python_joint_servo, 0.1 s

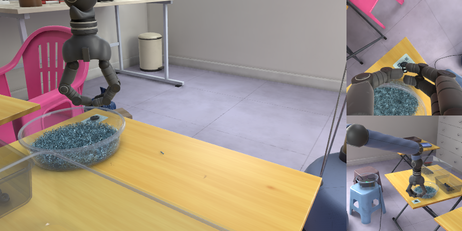R joints 105 68 -125 87 -69 6 -29, 707 -687 593, 0 0 -100, -73 68 0, 2, tips 0 -14 159, 15 12 161, -15 8 159. Torso joints 457. Camera 1176 -109 877, -75 -53 -40, -57 82 -1
arm.servo_j([1.833, 1.188, -2.184, 1.516, -1.203, 0.106, -0.502])
arm.gripper.move(0.002)
arm.move_thumb(0.000, -0.014, 0.159)
arm.move_index(0.015, 0.012, 0.161)
arm.move_middle(-0.015, 0.008, 0.159)
torso.move(0.457)

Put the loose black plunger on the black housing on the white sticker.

arm.servo_j([1.809, 1.184, -2.183, 1.509, -1.181, 0.102, -0.501])
arm.gripper.move(0.000)
arm.move_thumb(0.000, -0.012, 0.157)
arm.move_index(0.015, 0.009, 0.159)
arm.move_middle(-0.015, 0.008, 0.160)
